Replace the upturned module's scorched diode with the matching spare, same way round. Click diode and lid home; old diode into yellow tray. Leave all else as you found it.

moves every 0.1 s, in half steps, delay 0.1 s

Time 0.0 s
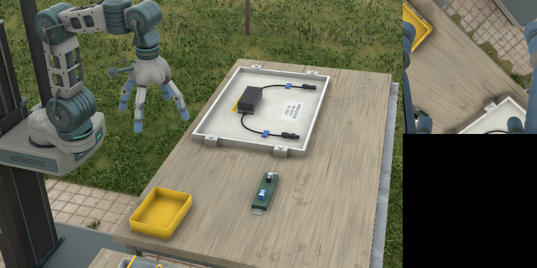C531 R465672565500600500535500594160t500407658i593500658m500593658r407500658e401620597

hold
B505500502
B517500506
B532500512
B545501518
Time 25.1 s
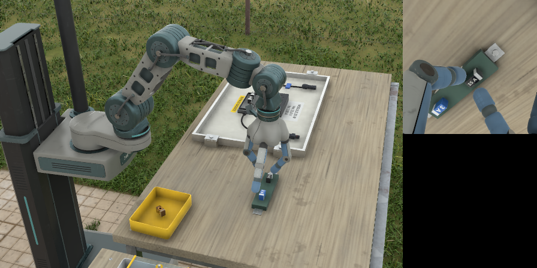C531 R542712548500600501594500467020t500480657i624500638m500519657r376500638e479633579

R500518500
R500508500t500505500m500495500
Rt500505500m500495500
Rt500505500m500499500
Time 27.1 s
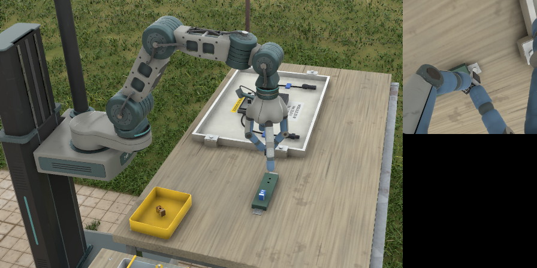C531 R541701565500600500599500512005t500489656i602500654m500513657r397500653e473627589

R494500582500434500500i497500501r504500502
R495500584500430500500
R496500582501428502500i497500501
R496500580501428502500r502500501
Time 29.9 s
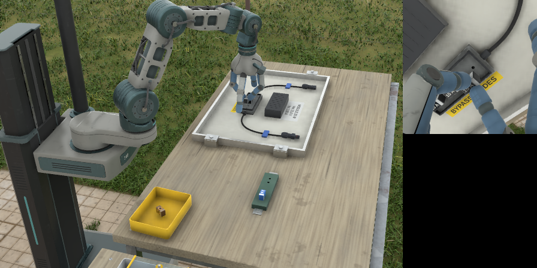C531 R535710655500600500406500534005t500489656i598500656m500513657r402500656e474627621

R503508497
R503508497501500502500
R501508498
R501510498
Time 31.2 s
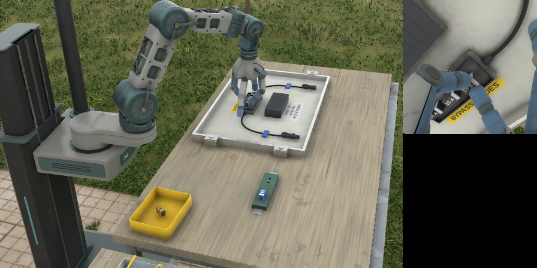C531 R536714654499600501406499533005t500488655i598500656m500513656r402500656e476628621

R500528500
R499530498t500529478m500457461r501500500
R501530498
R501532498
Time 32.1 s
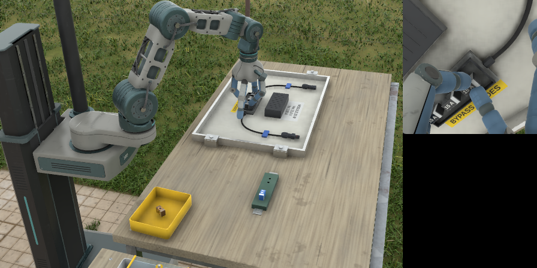C531 R536715654499600501406499533005t500489654i598500656m500513656r403500656e476629621

R499498498
R499498498
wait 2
R500498500
hold
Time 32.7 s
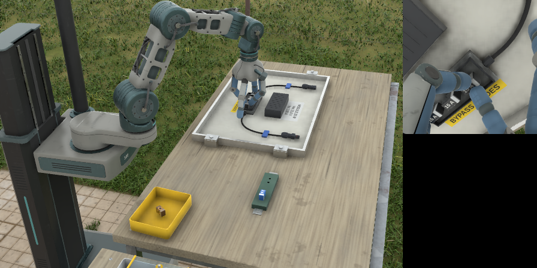C531 R536715654498600500406498534005t500489655i598500656m500513656r403500656e476629621

hold
Rt500515491m500475484
Rt500499500m500499500
R499500498t500498500m500502500
Rt500498499m500502499
Rt500499499m500501499
Ri502500499r498500499
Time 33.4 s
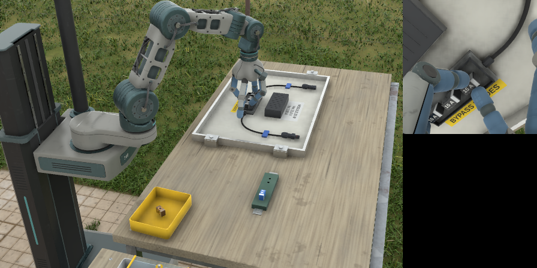C531 R536715654498600500406498534012t500486654i598500656m500516656r403500655e476628621

R500498500t500499501i503500498m500501500r497500498
R500484500t500500501r497500499
R502468501t500493501i506500497m500507500r494500497
R513450501t500479502i511500494m500520501r489500494
R529442501t500471502i517500489m500527501r486500492
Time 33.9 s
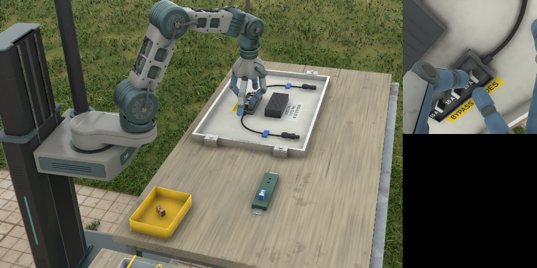C531 R536710654498600500406498534020t500481655i603500653m500520656r398500653e475628621

R556458502i516500489m500522501r484500489
R582482504t500488500i513500491r487500490
R588498504499500498500i508500494r491500493
R577502503
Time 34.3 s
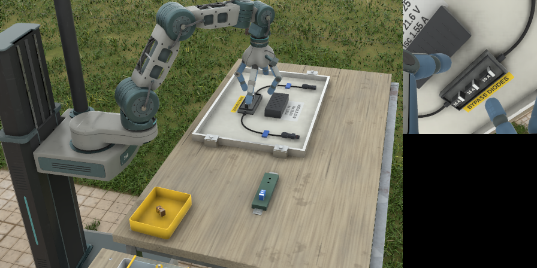C531 R549703655498600500406498533071t500455657i621500641m500545657r381500642e486634626

R556500502i502500498m500501500r497500498
R542500502499500498500r498500498
R523500500
hold
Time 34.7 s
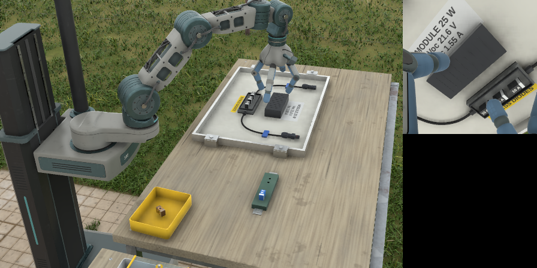C531 R560703655499600500406499533073t500454657i624500638m500546657r376500638e494640629

hold
hold
R502520499
R504540499
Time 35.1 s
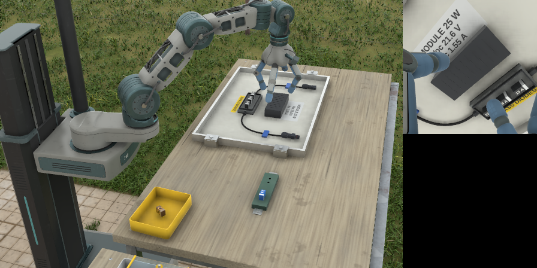C531 R561703655500600500406500533073t500454657i624500638m500546657r376500638e494640629

R506556498
R504558499t500504500m500495500
R502548499
R500534500t500504500m500495500
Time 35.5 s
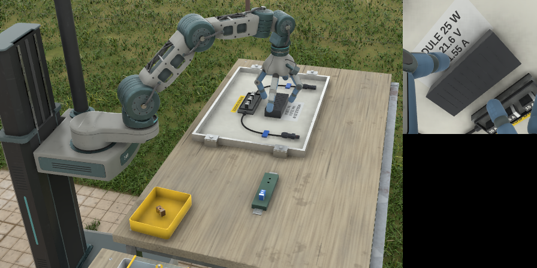C531 R561715655499600500406499533069t500456657i624500638m500544657r376500638e495643629

R499518498t500504500m500495500
Rt500504500m500495500
Rt500504500m500495500
R500500500t500504500m500495500
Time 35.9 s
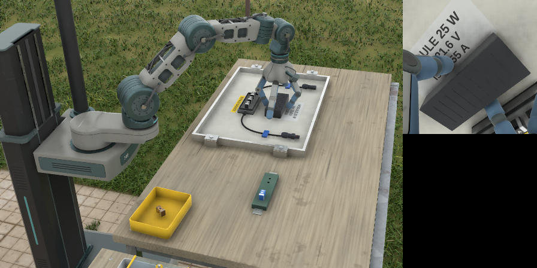C531 R562718655500600500406500534058t500461657i624500638m500538657r376500638e495643629

Rt500504500m500495500
Rt500499500m500499500
Rt500512496i499500501m500480492r502500502
Rt500525489i496500504m500462480r505500504
Rt500534482i493500506m500452468r507500506
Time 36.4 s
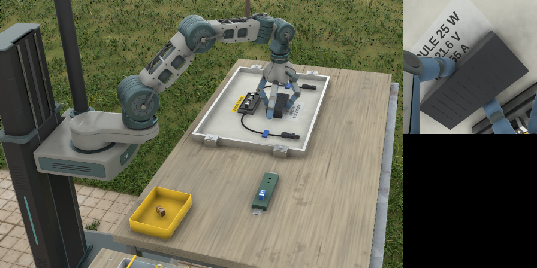C531 R562718655500600500406500534050t500464657i623500639m500534657r377500639e495643629

R500492500i493500506r507500506
R500482500i493500505m500452468r507500505
R498470501t500532484i493500505r507500505
R496458501i493500505r507500505
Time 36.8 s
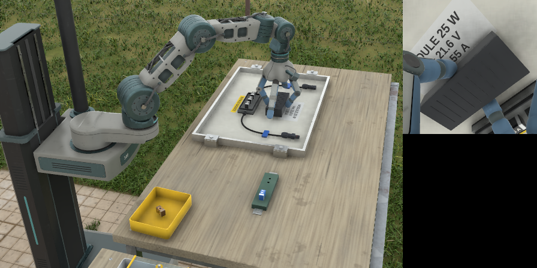C531 R562716655500600500406500534049t500466656i615500646m500533657r385500646e495642629

R481448507i493500505r507500505
R460450514i493500505r507500505
R434466523
R418488527
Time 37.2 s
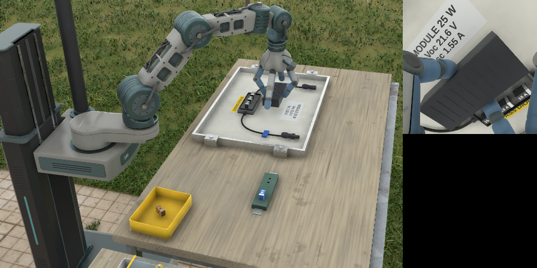C531 R556706657500600500406500534049t500466656i607500652m500533657r393500652e488636628

R418502527i501500499r500500499
R432510526i503500498m500451467r498500499
R456520515i502500499r500500499
R479524507i499500501r503500501
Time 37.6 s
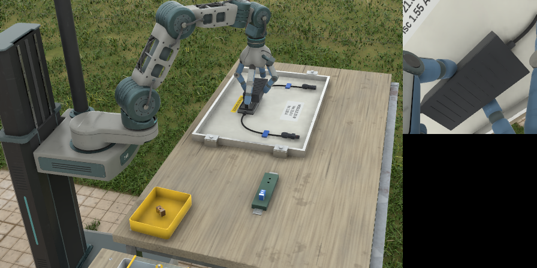C531 R540707662500600500406500534049t500466656i607500651m500533657r394500652e478630627

R492518502i499500500r502500501
Ri502500499r505500503
Rr506500503
Rt500531484r503500502
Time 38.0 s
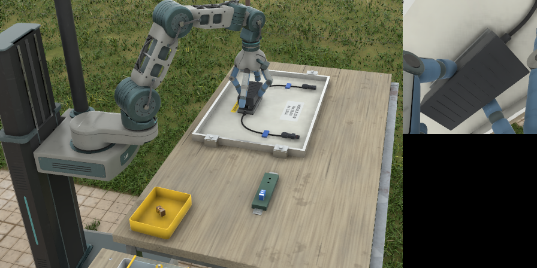C531 R538710663500600500406500534049t500466656i608500651m500533657r398500654e478630627

R502500499
R500502500r501500500
R500506500r499500499
R500508500502500501500
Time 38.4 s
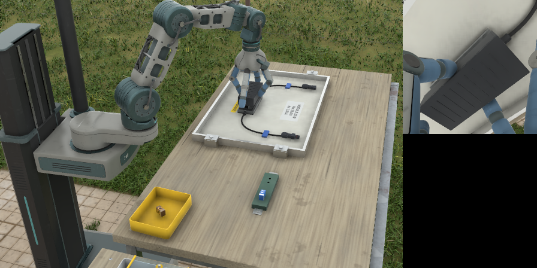C531 R539710663500600500406500534049t500466656i609500650m500533657r401500655e478630627

R500510500r502500501
R502508499
R501508502
R501510502
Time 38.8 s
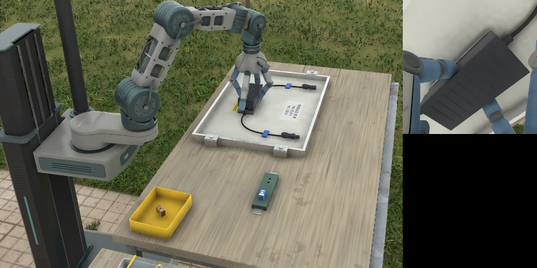C531 R539712663499600501406499534049t500466656i609500650m500533657r402500656e479630627

R500514500501500502500
R499516498
R500516500
R500514500
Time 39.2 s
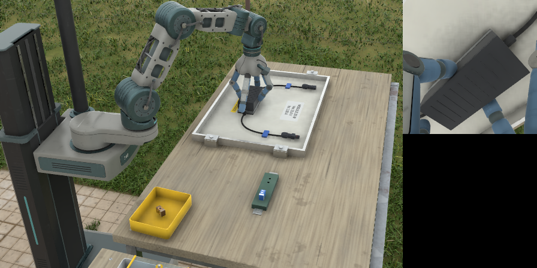C531 R539715663498600501406498534049t500466655i609500650m500534657r402500656e480631627

R500520500
R500526500
R502530499
R502530499
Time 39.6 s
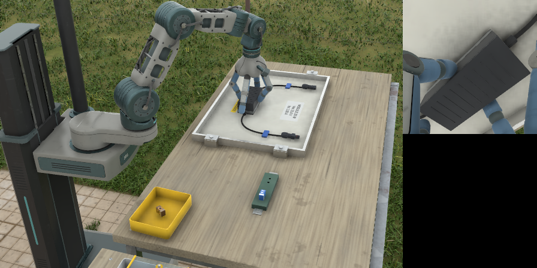C531 R539715663499600502406498534048t500466655i609500650m500533657r402500656e480631627

R502528499
R502520499
R502512499
R500504500
R500496500
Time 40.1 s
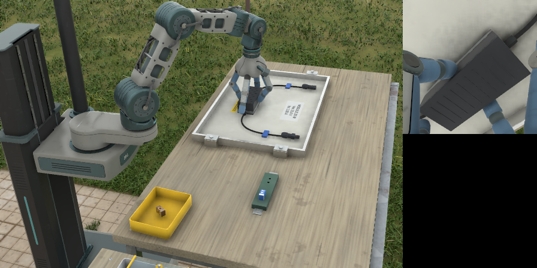C531 R539715663498600502406498534048t500466655i609500650m500534656r402500656e480631627

hold
hold
R500496500
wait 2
Rt500517494m500473488
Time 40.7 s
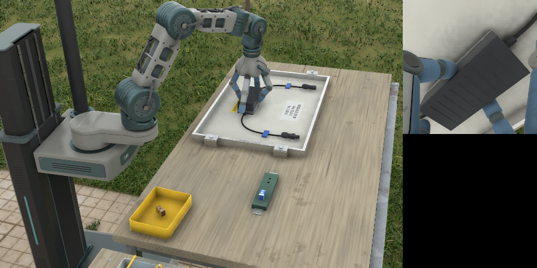C531 R539715663498600501406498534049t500466655i609500650m500534657r402500656e480631627

Rt500500499m500499500
Rt500498500m500502500
R500496500t500497500m500503500
Rt500498500
R500500500
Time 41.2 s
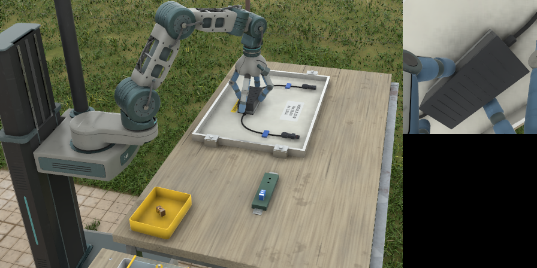C531 R539714663498600501406498534056t500462655i609500650m500538657r402500656e480631627

Rt500501500i502500499m500503500r497500498
Rt500499501i507500495r486500492
R500490500t500487502i510500492m500514500r485500491
R500474500t500474502i510500492m500524500r485500491
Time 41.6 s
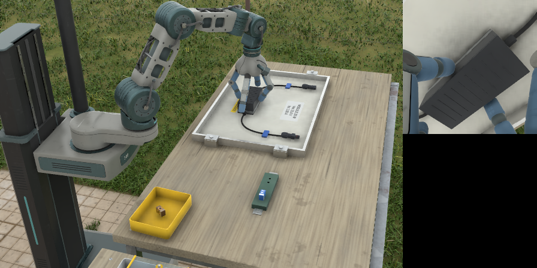C531 R539714663498600501406498534065t500459656i614500646m500542657r392500650e480631627

R498450501499500498500t500466501i509500493m500533500r486500490
R496430499t500466500m500538500r489500491
R484414496t500473501i504500496m500533500
R471410491t500484500m500521499
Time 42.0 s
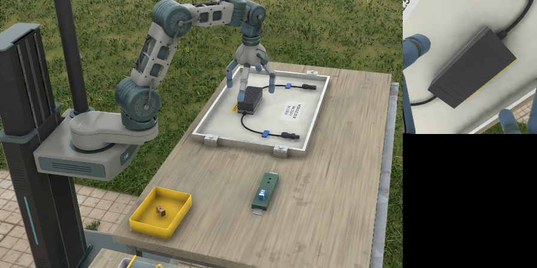C531 R538700663499600501406499534149t500416658i623500640m500584659r378500640e476628626

R457416486498500501500t500490499r498500498
R448428484
R449446486498500501500
R458464488
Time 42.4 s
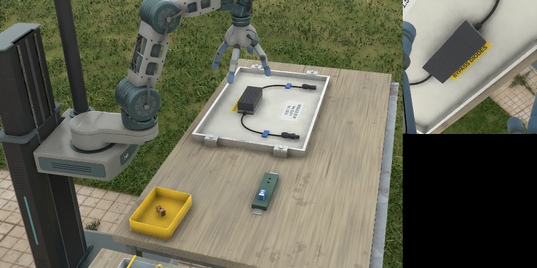C531 R528685660500600500406500534160t500406657i624500638m500594657r376500639e467624621

R473480492
R489492497500500500500
hold
hold
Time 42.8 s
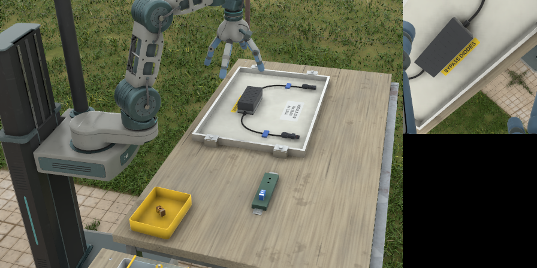C531 R524682659500600500406500534160t500406657i624500638m500594657r376500638e464622619

hold
hold
hold
hold
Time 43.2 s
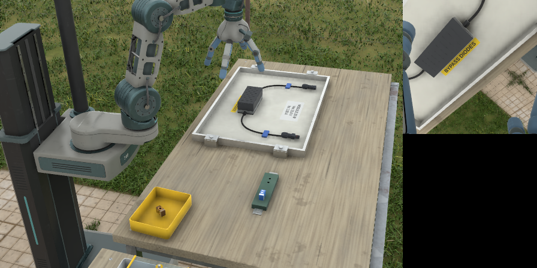C531 R524682659500600500406500534160t500406657i624500638m500594657r376500638e464622620

hold
hold
hold
hold
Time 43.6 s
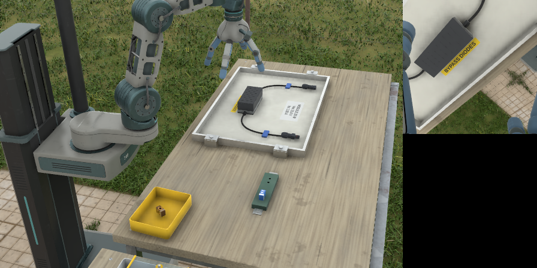C531 R524682659500600500406500534160t500406657i624500638m500594657r376500638e464622620

done
